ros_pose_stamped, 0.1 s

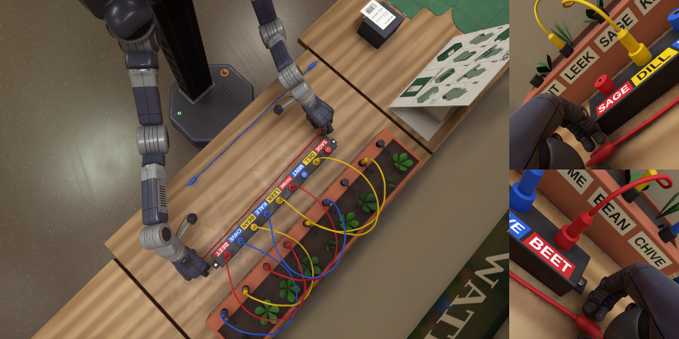R 640 -564 866, 5 -8 -100, 100 3 5, 21, tips 15 29 124, 24 65 125, 6 65 125, -10 40 66, -21 39 60. L 612 65 871, 30 9 -95, -95 0 -30, 21, tips 15 -29 124, 23 -65 125, 6 -65 125, -10 -40 66, -21 -39 59. Base. Camera 691 -379 1932, -13 16 -98, 71 70 2
right_pose: {position: {x: 0.6403, y: -0.5644, z: 0.8660}, orientation: {x: 0.697, y: 0.716, z: -0.011, w: 0.048}}
right_gripper: {position: 0.0212}
right_thumb: {thumb_x: 0.0148, thumb_y: 0.0286, thumb_z: 0.1242}
right_index: {index_x: 0.0235, index_y: 0.0649, index_z: 0.1254}
right_middle: {middle_x: 0.0060, middle_y: 0.0649, middle_z: 0.1250}
right_ring: {ring_x: -0.0099, ring_y: 0.0398, ring_z: 0.0657}
right_little: {little_x: -0.0214, little_y: 0.0391, little_z: 0.0595}
left_pose: {position: {x: 0.6117, y: 0.0646, z: 0.8710}, orientation: {x: -0.704, y: 0.692, z: -0.078, w: 0.139}}
left_gripper: {position: 0.0211}
left_thumb: {thumb_x: 0.0151, thumb_y: -0.0289, thumb_z: 0.1242}
left_index: {index_x: 0.0234, index_y: -0.0651, index_z: 0.1251}
left_middle: {middle_x: 0.0063, middle_y: -0.0649, middle_z: 0.1254}
left_ring: {ring_x: -0.0096, ring_y: -0.0403, ring_z: 0.0662}
left_little: {little_x: -0.0215, little_y: -0.0389, little_z: 0.0592}
base: {forward: 0.0000, left: 0.0000, turn_left: 0.000}

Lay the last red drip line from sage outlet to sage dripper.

right_pose: {position: {x: 0.6405, y: -0.5646, z: 0.8655}, orientation: {x: 0.697, y: 0.716, z: -0.011, w: 0.048}}
right_gripper: {position: 0.0214}
right_thumb: {thumb_x: 0.0150, thumb_y: 0.0286, thumb_z: 0.1242}
right_index: {index_x: 0.0234, index_y: 0.0652, index_z: 0.1252}
right_middle: {middle_x: 0.0059, middle_y: 0.0653, middle_z: 0.1257}
right_ring: {ring_x: -0.0100, ring_y: 0.0398, ring_z: 0.0657}
right_little: {little_x: -0.0212, little_y: 0.0391, little_z: 0.0596}
left_pose: {position: {x: 0.6082, y: 0.0649, z: 0.8688}, orientation: {x: -0.707, y: 0.697, z: -0.051, w: 0.114}}
left_thumb: {thumb_x: 0.0146, thumb_y: -0.0285, thumb_z: 0.1246}
left_index: {index_x: 0.0234, index_y: -0.0650, index_z: 0.1251}
left_ring: {ring_x: -0.0097, ring_y: -0.0404, ring_z: 0.0663}
left_little: {little_x: -0.0213, little_y: -0.0388, little_z: 0.0592}
base: {forward: 0.0000, left: -0.0001, turn_left: 0.000}
